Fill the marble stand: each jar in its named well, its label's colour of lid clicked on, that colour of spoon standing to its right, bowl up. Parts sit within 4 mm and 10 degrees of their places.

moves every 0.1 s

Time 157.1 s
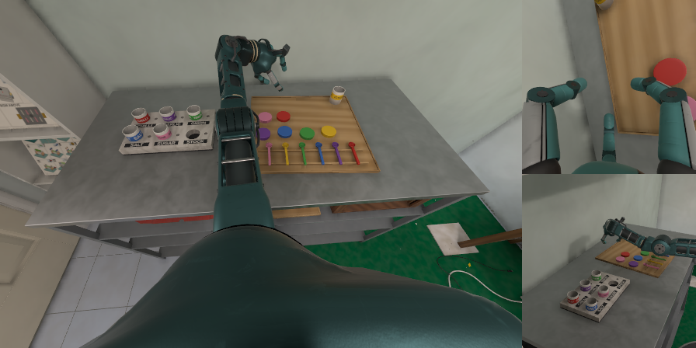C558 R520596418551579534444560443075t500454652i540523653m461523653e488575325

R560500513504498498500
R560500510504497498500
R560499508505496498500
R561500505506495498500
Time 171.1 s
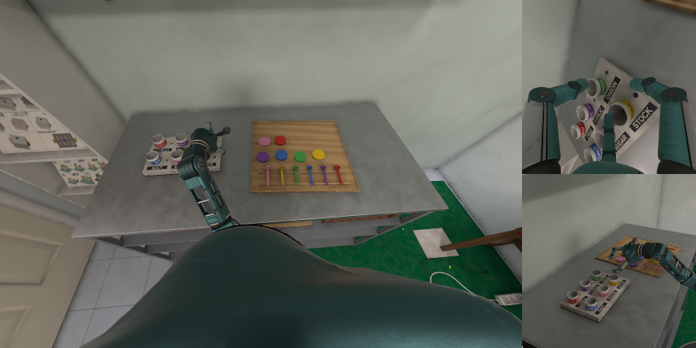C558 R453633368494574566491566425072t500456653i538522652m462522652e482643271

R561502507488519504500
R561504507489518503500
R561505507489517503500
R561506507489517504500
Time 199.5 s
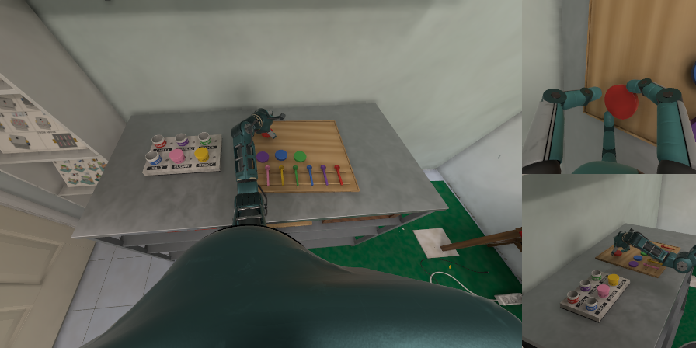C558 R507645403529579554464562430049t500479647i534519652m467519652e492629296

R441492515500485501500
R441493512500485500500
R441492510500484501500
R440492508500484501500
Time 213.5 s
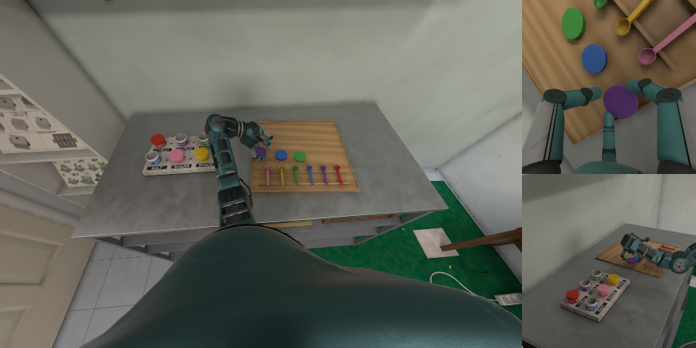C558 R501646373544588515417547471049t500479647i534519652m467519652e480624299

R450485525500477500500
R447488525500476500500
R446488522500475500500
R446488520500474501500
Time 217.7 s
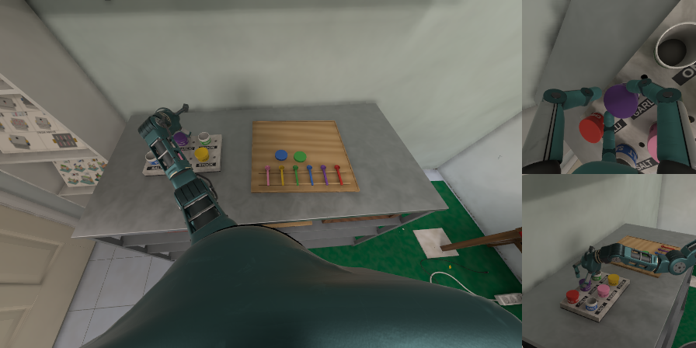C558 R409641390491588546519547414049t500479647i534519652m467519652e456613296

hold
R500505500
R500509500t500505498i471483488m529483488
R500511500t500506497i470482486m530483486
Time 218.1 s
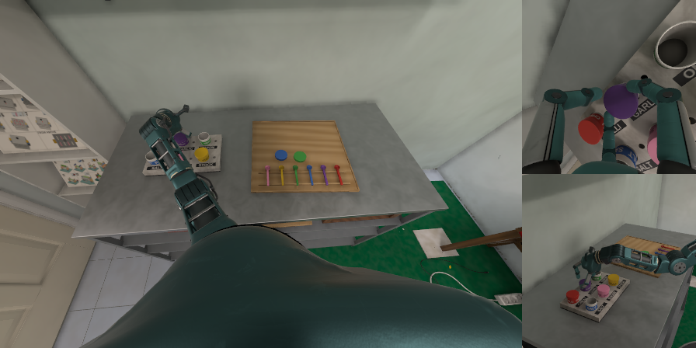C558 R408642390490588547519548414047t500481646i534519652m467519652e456613297

R500514499i469482486m530483486
R500517500t500502499
R500519500
R500519500
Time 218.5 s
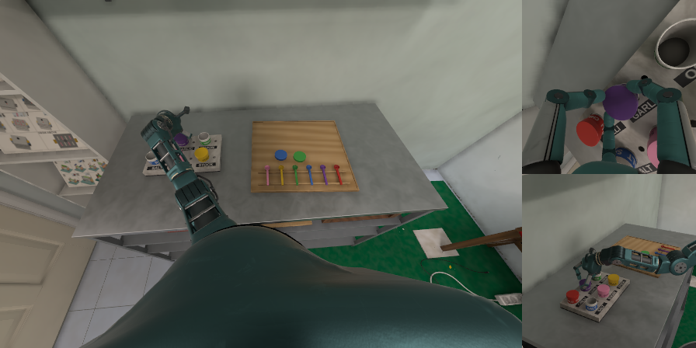C558 R408643391490587548519549415044t500485644i533519651m468518651e456614297

R500516500
R500507500m529483488
R500498500
R500495500
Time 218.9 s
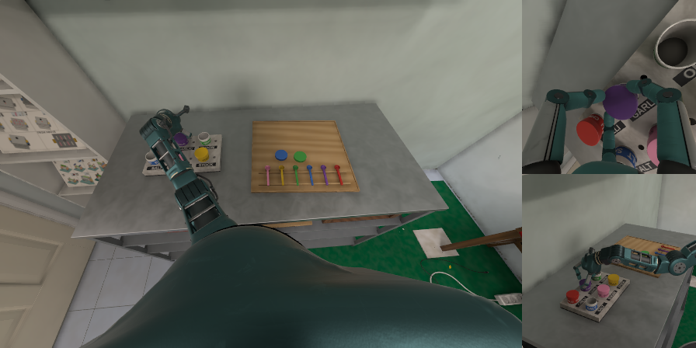C558 R409642390491588546519547414044t500485645i533519652m468519651e457613296

R500494500m530483487
hold
hold
hold
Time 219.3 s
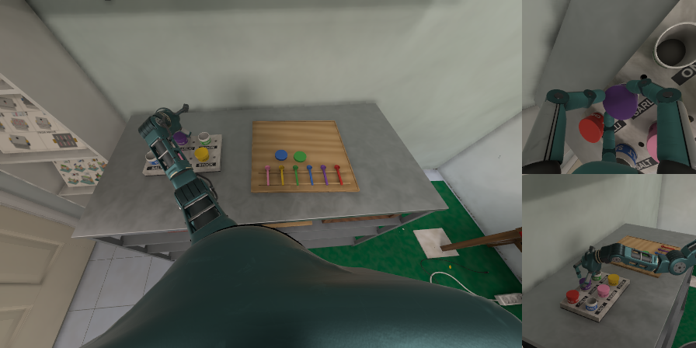C558 R409641390491588546519547414044t500485645i533519652m468519651e456613297

hold
hold
hold
hold
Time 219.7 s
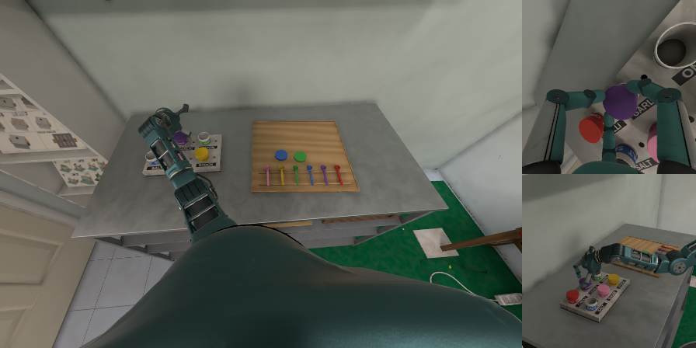C558 R409641390491588546519547414044t500485645i533519652m468519651e456613296

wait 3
R500503500
R500506500t500500501i470483487m529483487
Rt500493503i478487492m522488492
Rt500480507i494496499m505497499
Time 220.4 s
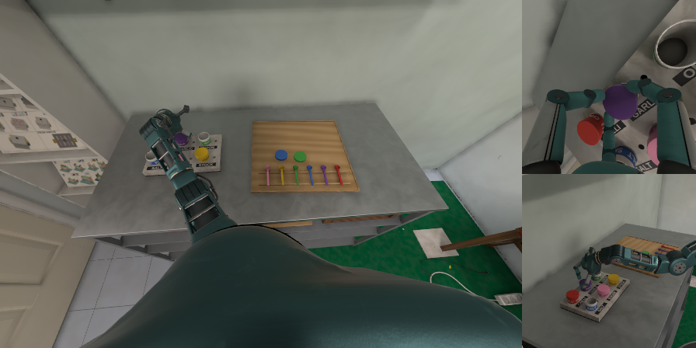C558 R409642390491588546519547414045t500483646i533519652m468519651e457613296

R500501500t500472507i505503501m494504501
Rt500477505i507504501m492505501
Rt500487501i507504500m492504500
Rm496502500
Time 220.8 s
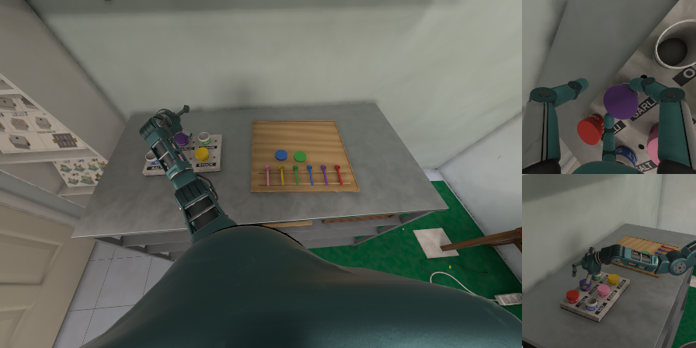C558 R409642390491588546519547414074t500455653i539523653m460523652e456613296

Ri501501500
Rm501500500
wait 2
R505489501498503501500t500502500i497499500m502499500
R513477503495506502500t500509499i489494498m511494498
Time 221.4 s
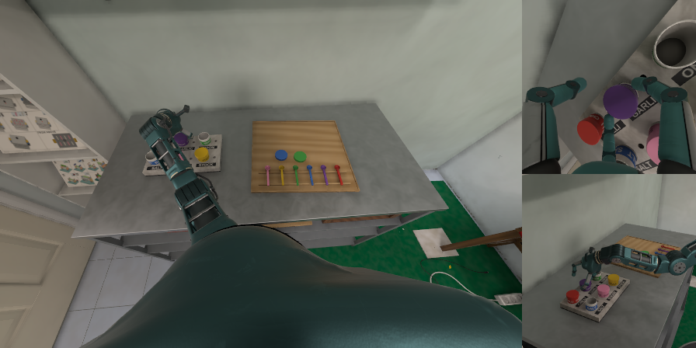C558 R410640390491589545517546413076t500454652i540523653m460523652e457613297

R531477506492510502500t500502500i497498500m503498500
R550485508491514501500i501501500m499500500
R558493508491514501500
R560499505491513500500
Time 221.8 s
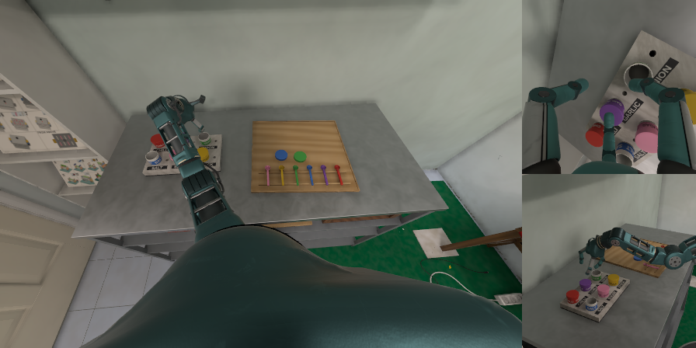C558 R428633393496593535499536407070t500456652i537522652m463521652e462610303

R561504501491513500500
R560506499491512500500
R560507496491511500500
R560507493492511500500
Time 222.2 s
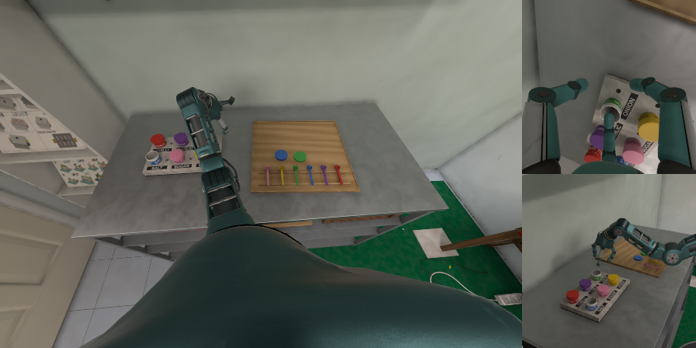C558 R456635392501597523482523404071t500456652i538522652m462522652e473612307

R560508490493511500500
R559507489493511500500
R558507487493511501500
R558507484493511501500
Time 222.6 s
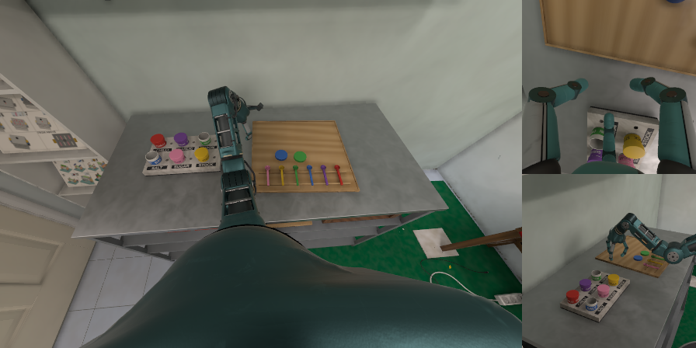C558 R482637387502599512466512407071t500456652i538522652m462522652e486616307

R558507483494510501500
R557507482495510501500
R556507480495511501500
R554507479496511501500
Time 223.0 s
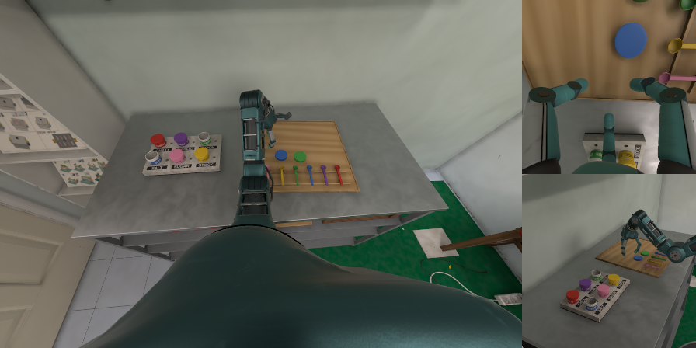C558 R507640379501600504451504413071t500456652i538522652m462522652e498620306

R547506482497510501500
R538508485497509501500
R523512491498507500500
R509516496499504500500
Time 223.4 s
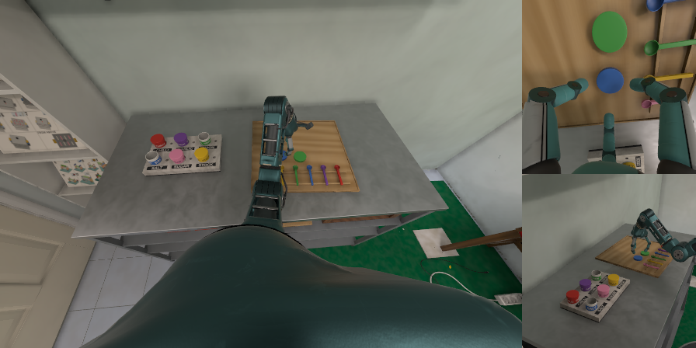C558 R524644372500600500440500420071t500456652i538522652m462522652e506623303

R502512499
hold
hold
hold
hold
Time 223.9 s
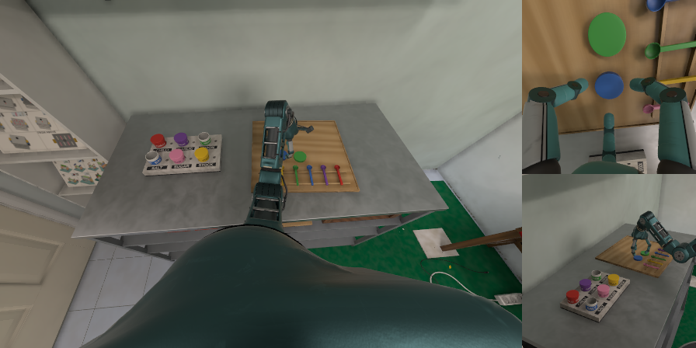C558 R524646372500600500439500421071t500456652i538522652m462522652e507624302

R499500500
hold
hold
hold
R500508500
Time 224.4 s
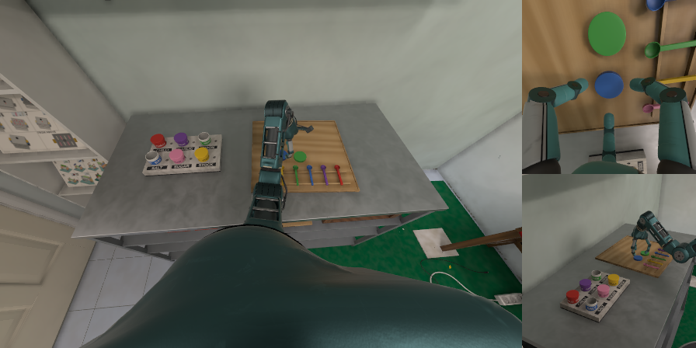C558 R524646372500600500439500421071t500456652i538522652m462522652e507624302

R500515499
R500518499
R500517500
R500514500
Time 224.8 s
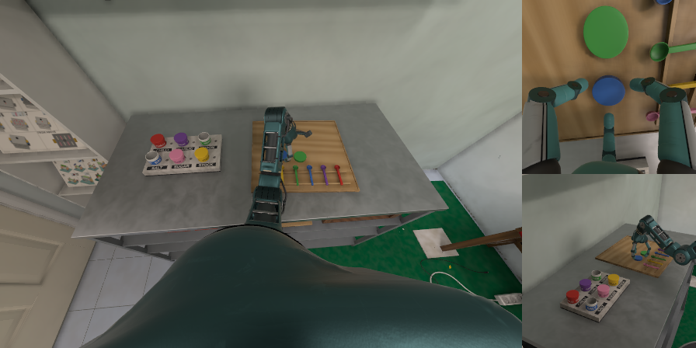C558 R524653372500600500439500421071t500456652i538522652m462522652e506626300

R500510500t500503500i498499500m502499500
R500507500t500508500i493496500m507496500
R500505500t500512500i490494500m510494500
Rt500512500i490494500m510494500
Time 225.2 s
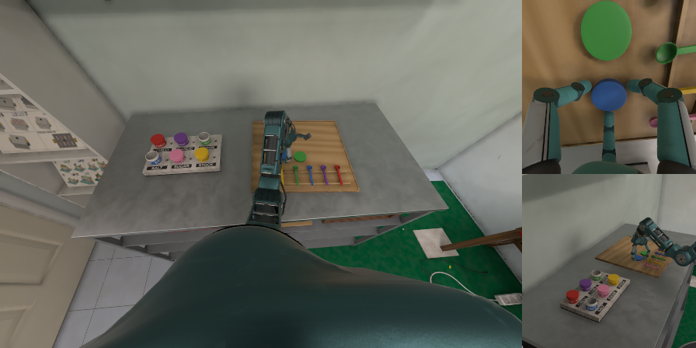C558 R524656372500600500439500421058t500463652i533519652m467519652e506627299

Rt500511500i490494500m510494500
Rt500503499i496498499m504498499
Rt500510496i487493495m513492495
Rt500517493i479488490m522487490
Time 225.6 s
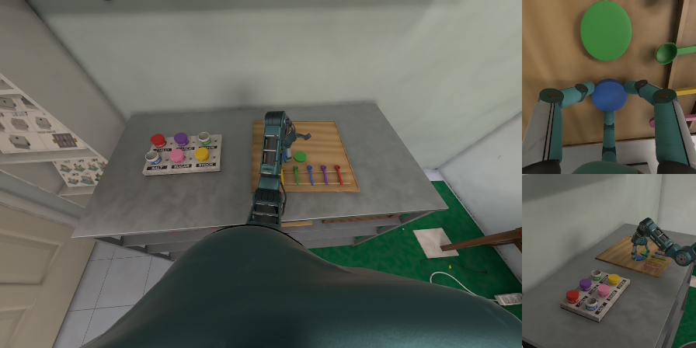C558 R524656372500600500439500421051t500467653i530517653m470517652e506627299

Rt500519492i477487489m523487489
Rt500518493
Ri478488490
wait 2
R495489502500498500500
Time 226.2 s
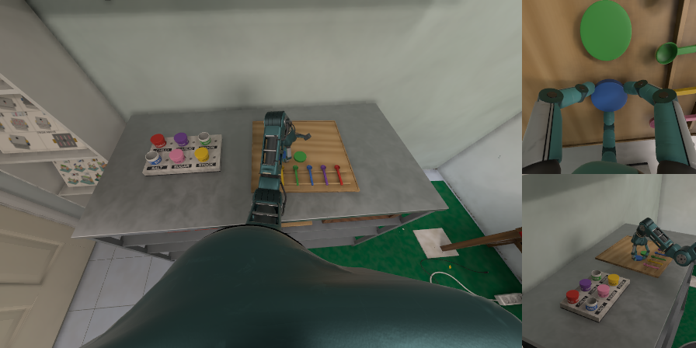C558 R524656372500600500439500421050t500467652i529517652m470517652e506627298

R487478504500494500500
R469479510500490500500
R452485514499488500500
R443488515499487500500
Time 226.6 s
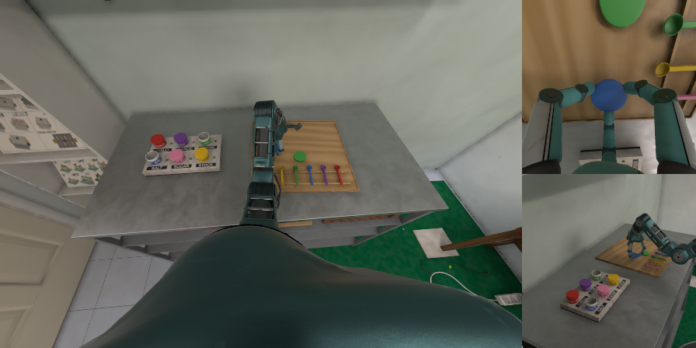C558 R511647375500600499450499414050t500467652i529517652m470517652e501623303

R441489515500487500500
R441489513500488500500
R441489511500488500500
R441489509500487501500
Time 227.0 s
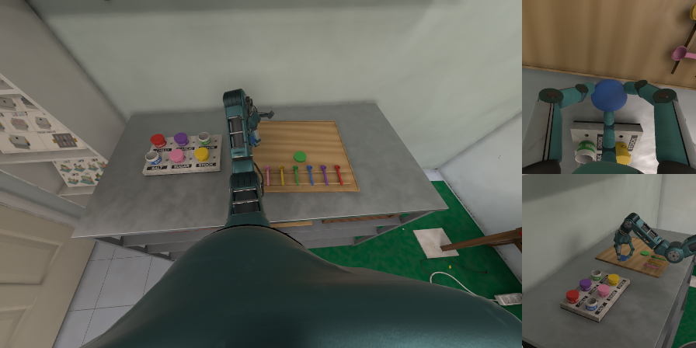C558 R485642381501600499467499406050t500467652i529517652m470517652e488616308

R440489507500487501500
R440490504500487500500
R440490501500487500500
R440491499500487501500
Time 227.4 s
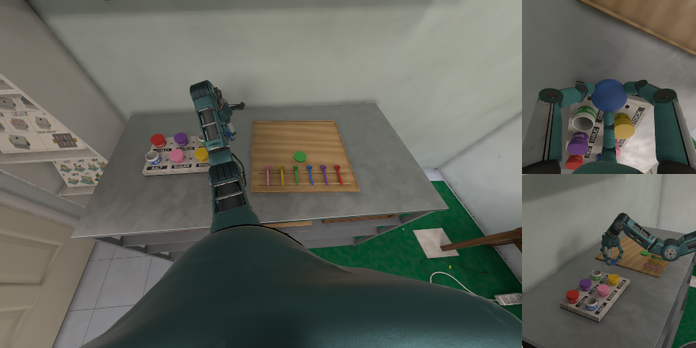C558 R459637383501600498487498401050t500467652i529517652m470517652e475608310

R440493496500487501500
R440495492501487501500
R440497489501487501500
R441499485500486500500
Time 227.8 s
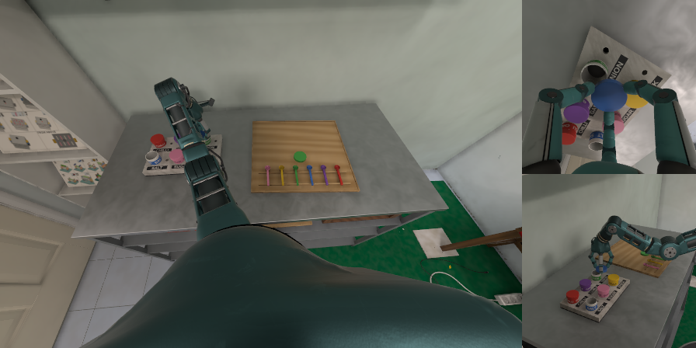C558 R432634379501600499507499400050t500467652i529517652m470517652e462601308

R442500482500486500500
R443501479500486501500
R445502476501486501500
R446501473502486501500
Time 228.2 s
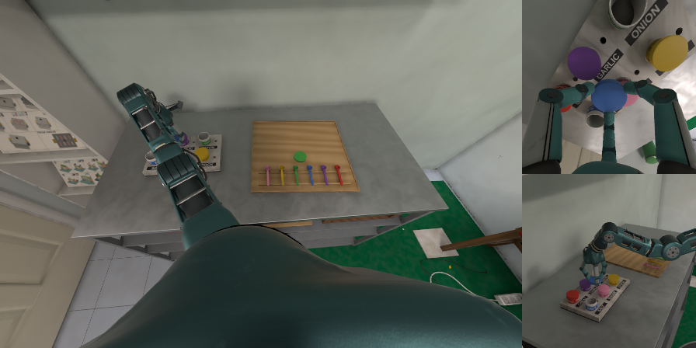C558 R407634370501600499529499404050t500467652i529517652m470517652e450595303

R448501472504485499500
R456501476507485496500
R466503481510486494500
R481509489508490496500
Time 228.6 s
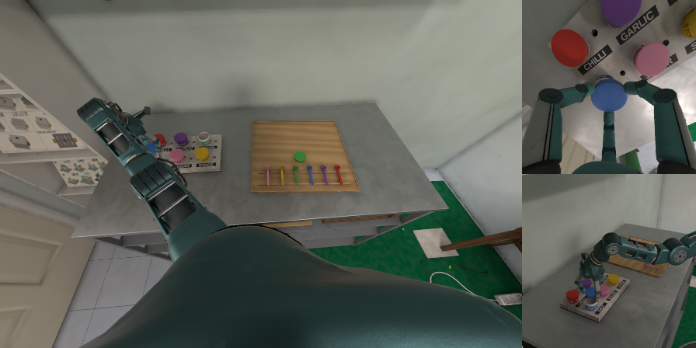C558 R387635360506599510549505413050t500467652i529517652m470517652e440593295

R494514496504495498500
R500511500
hold
hold
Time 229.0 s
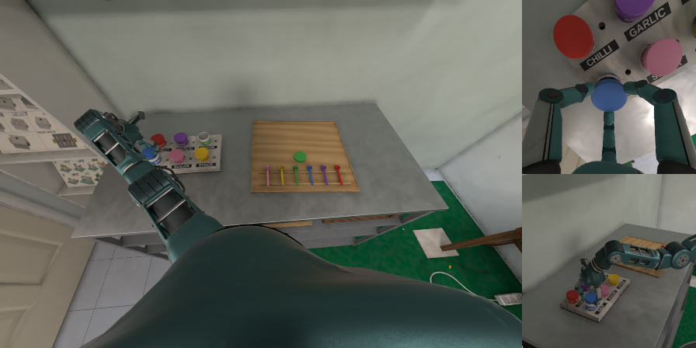C558 R386638358508599514553507416050t500467652i529517652m470517652e439596293

hold
R500504501i478489491m522486490
R500507502i478489491m522486490
R500507502i478489491m522486490
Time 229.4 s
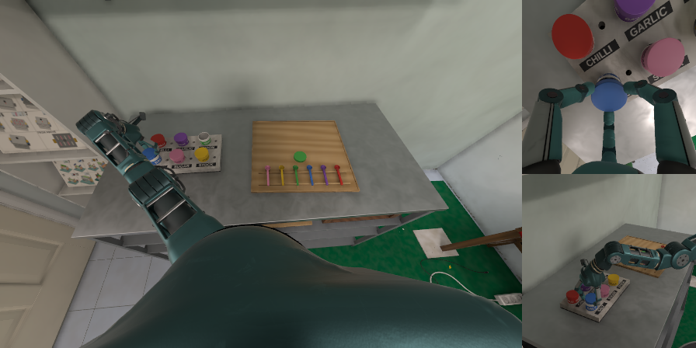C558 R386640359507599513553507416050t500467652i529517652m470517652e439596293

R500506501499500500500i478489491m522486490
R501505502i478489491m522486490
R502503504i478489491m522486490
R502503504497500502500i478489491m522486490
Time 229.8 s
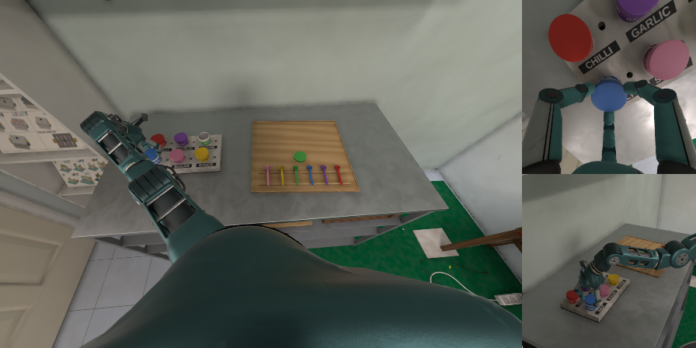C558 R386642360508599513553507416050t500467652i529517652m470517652e440595294

R502502503493500504500i478489491m522486490
R502503502491500505500i478489491m522485490
R501504501491500505500i478489491m522485490
Ri478489491m522485490
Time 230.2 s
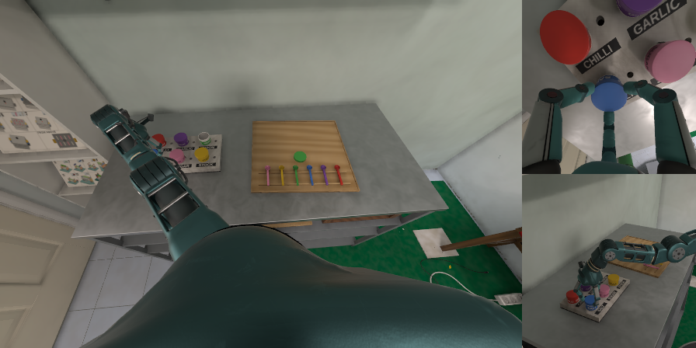C558 R386643360501600500553500415050t500467652i529517652m470517652e441590298

R500501500498500501500i478489491m522485490
Ri478489491m522485490
Ri478489491m522485490
R500502500t500518493i477488490m523485489
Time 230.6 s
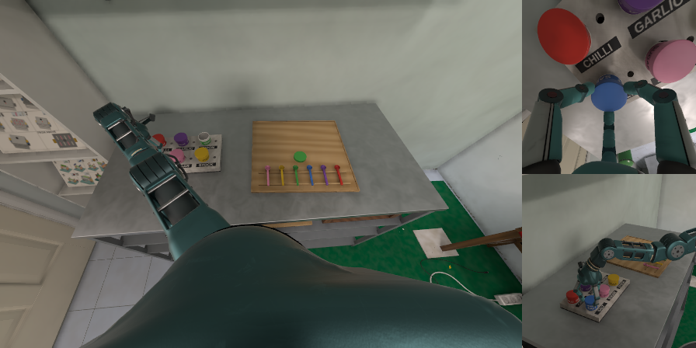C558 R386643360500600499553499415050t500467652i529517652m470517652e442589299

R500507500t500519493i476488489m524484488
R500512500i475487489m525484488
R499513500i475487489m524484488
R500515500i476488489m524484488
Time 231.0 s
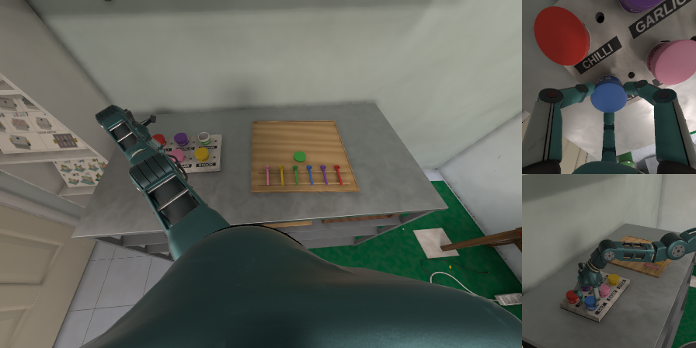C558 R386644361500600499553499415050t500467652i529517652m471517651e441588300

R499515500i476488489m524484488
R499513501i476488489m524484489
R500506501
R500499501
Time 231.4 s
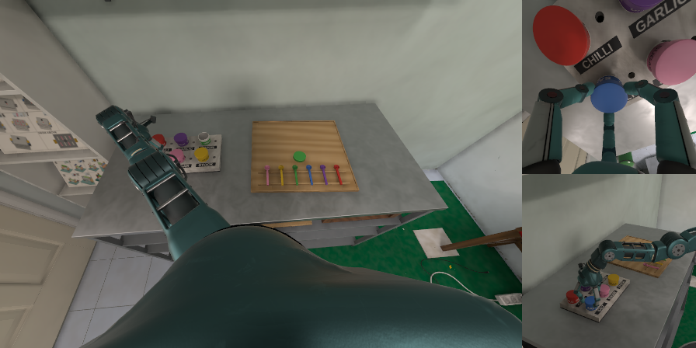C558 R386644361500600499553499415050t500467652i529517651m471517651e441588300

R499496501
R499495500
R500496500
hold
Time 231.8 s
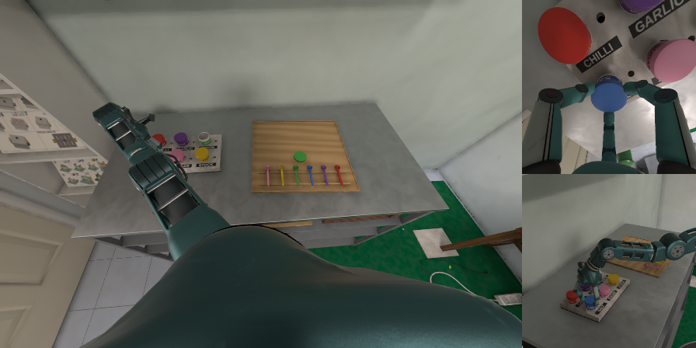C558 R386642360500600499553499415050t500467652i529517651m470517651e441588299

hold
hold
hold
R500504500
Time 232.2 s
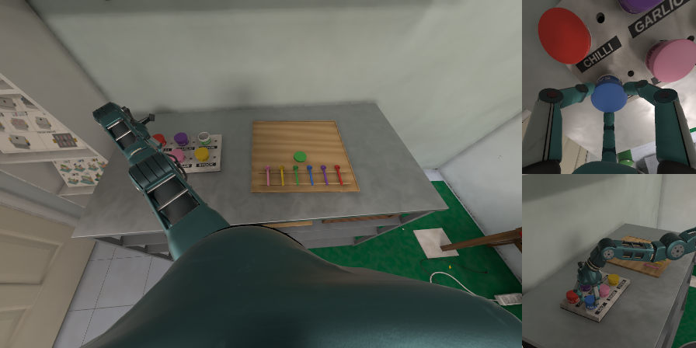C558 R386642360500600499553499415050t500467652i529517651m470517651e442588299

R500506500t500515495i482489493m519489493
Rt500505498i494496498m507496498
R500502501t500499500i501500500m499500500
Rt500499500
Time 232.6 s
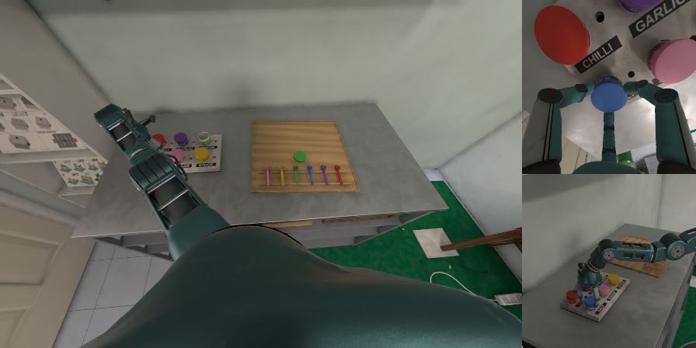C558 R386644360500600499553499415053t500466652i530517651m469518652e442589299

Rt500499500i501501500m499501500
Rt500498500i502501500m499501500
Rt500493500i505503500m495503500
Rt500493500i506503500m494504500
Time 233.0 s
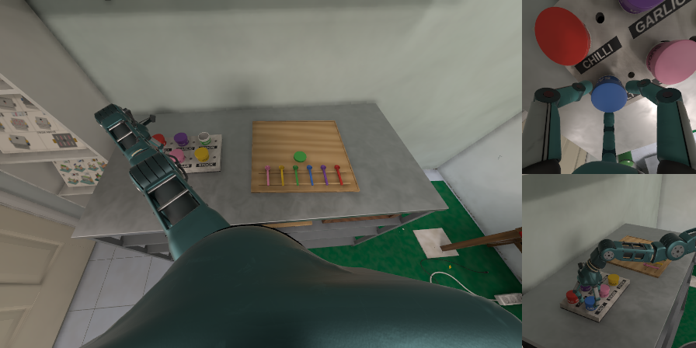C558 R386644360500600499553499415062t500461652i533519652m466520652e442589299

Ri504502501m496503501
Ri502501501
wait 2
R505489503499504499500t500498500i502501500m499500500
R514478507498508499500
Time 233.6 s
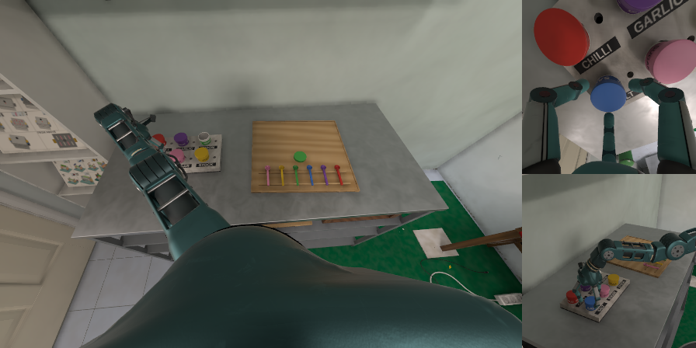C558 R387642361501600498551498414069t500457652i537521652m462522653e442588299

R531478516498511498500
R548486524496514496500
R555491526496515496500
R558495525497515497500
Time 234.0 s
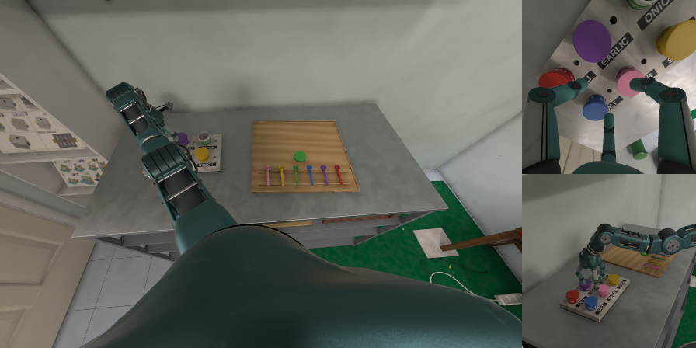C558 R405634370504600493533492406072t500456652i538522652m462522653e449587306

R559499522497515497500
R559501520498516497500
R559502518498516497500
R561504515498515497500
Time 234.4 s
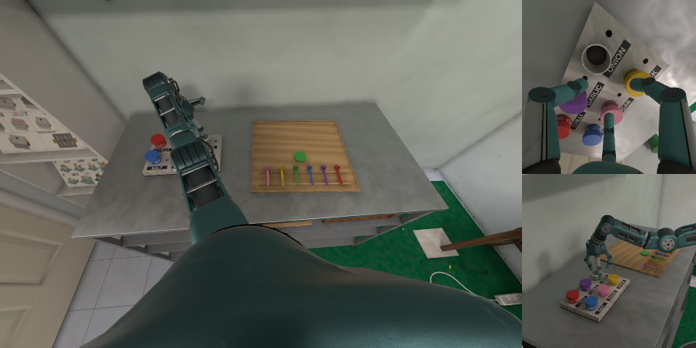C558 R432634379505599488509488401072t500456652i538522652m462522653e460591312

R562505512499515498500
R562507509500516498500
R562508506500517498500
R562508503499517498500
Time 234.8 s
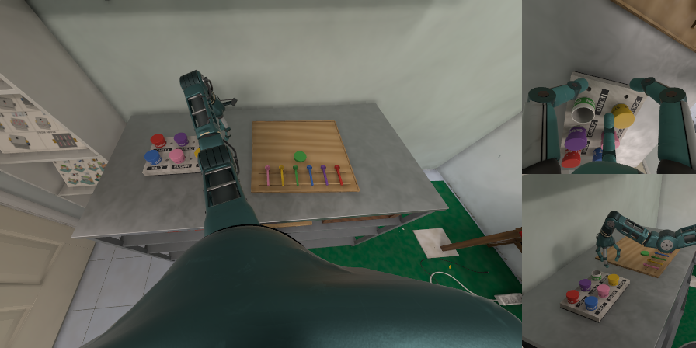C558 R459636383505599486484487402072t500456652i538522652m462522653e474599315

R562508500500516499500
R562508498501516499500
R562508495501516499500
R562507493501516499500
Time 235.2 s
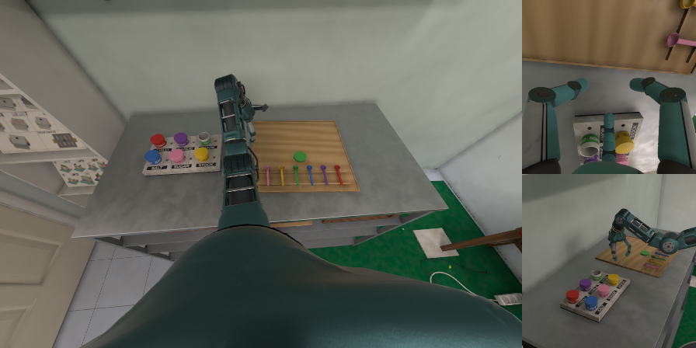C558 R487639383502599486460488409072t500456652i538522652m462522653e488606314

R562506491501516499500
R562505489502516499500
R561505487503516498500
R560505486503516498500
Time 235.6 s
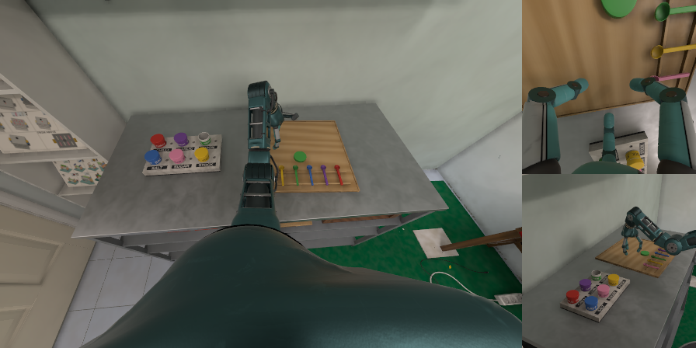C558 R514641378500599490439492421072t500456652i538522652m462522653e501613311

R560504485503515499500
R558503484504515499500
R551504485505516498500
R542504487505516498500
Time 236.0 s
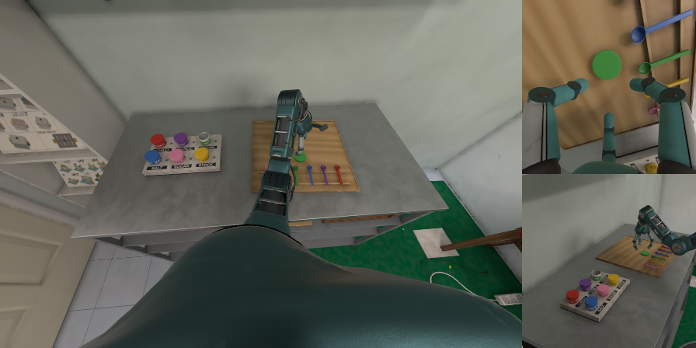C558 R539642372500600496421497438072t500456652i538522652m462522653e513617307

R524509492503511499500
R509514497502505499500
R501511499501502499500
R499505500
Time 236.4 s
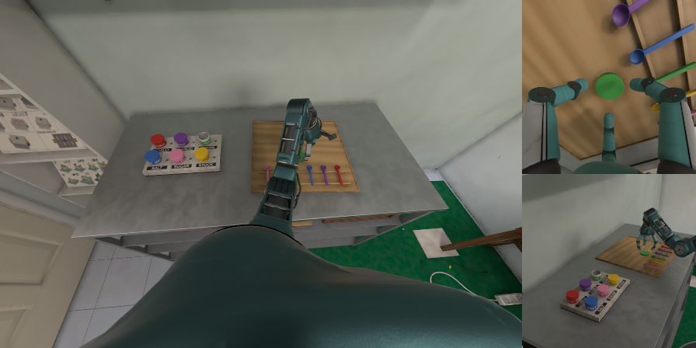C558 R546646370500600500415500447072t500456652i538522652m462522653e516620304

hold
R500501500
R500502500
R499507500
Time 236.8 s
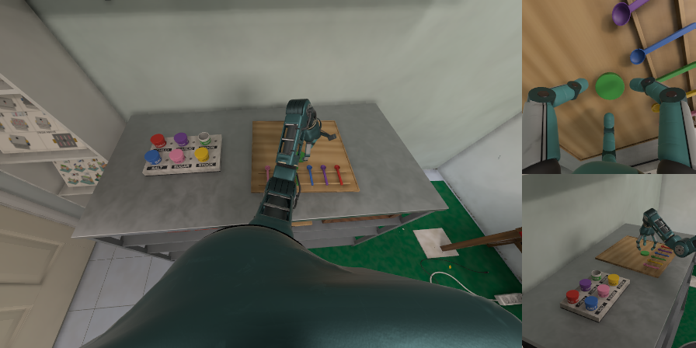C558 R546647370501600500415501447072t500456652i538522652m462522653e516620304

R498513499
R499516499500499501500
R500516500
R500514500500500500500
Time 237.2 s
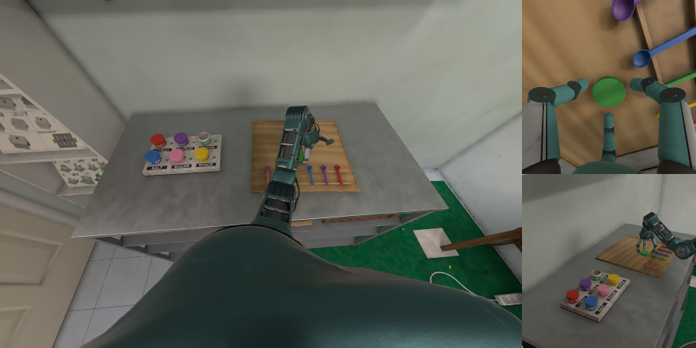C558 R546653369500600500415500447072t500456652i538522652m462522653e515622302

R500510500t500502500i498499500m503499500
R500507500t500508500i493496500m507496500
R500505500t500512500i490494500m511494500
Rt500512500i490494500m511494500
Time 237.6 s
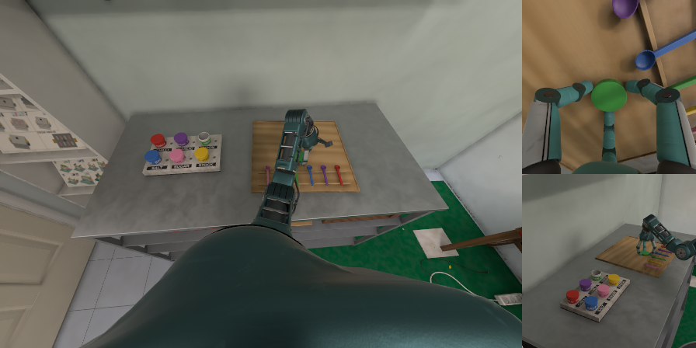C558 R546656369500600500415500447055t500465652i531518653m469518653e515623301

Rt500512500i490494500m510494500
Rt500503499i495497498m506497498
Rt500509496i486492494m515491494
Rt500516492i478487489m523487488
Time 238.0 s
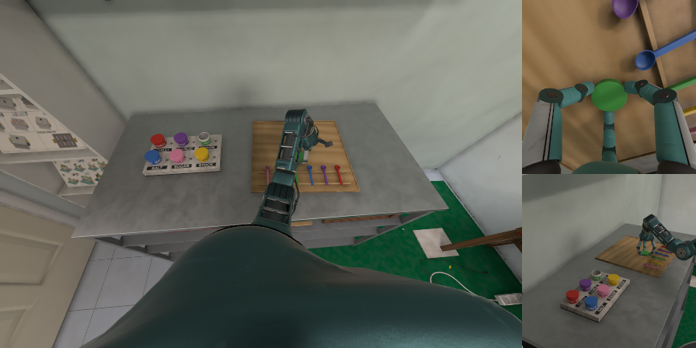C558 R546656369500600500415500447051t500466652i529517652m470517653e515623301

Rt500518493i477487490m524486489
hold
hold
R496490502499497500500
R489479507499494500500
